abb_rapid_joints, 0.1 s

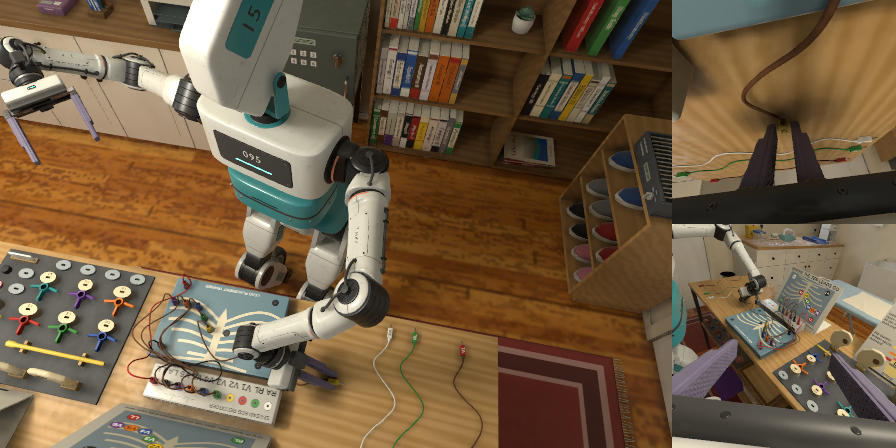R joints 138 115 -100 98 -42 100 -55, 309 -431 353, 42 79 -44, 88 -47 0, 128. L joints 94 27 -131 91 -95 96 -10, 414 349 20, -20 69 -70, -96 -27 1, 20. Torso joints 318. Base. Camera 639 459 1145, -48 -24 -84, -47 88 2
T_ROB_R: MoveAbsJ [138.1,115.0,-100.1,97.8,-42.3,99.7,-54.6], vmax, fine, tool0;
T_ROB_R: g_MoveTo 128.0;
T_ROB_L: MoveAbsJ [94.0,26.9,-130.7,90.8,-95.3,95.8,-10.5], vmax, fine, tool0;
T_ROB_L: g_MoveTo 19.8;
Set_torso [318.1];
Set_base [0.0,0.0,0.0];

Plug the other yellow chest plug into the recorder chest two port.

T_ROB_L: MoveAbsJ [93.7,26.9,-130.8,90.7,-95.6,95.4,-10.5], vmax, fine, tool0;
Set_base [0.1,-0.1,0.0];
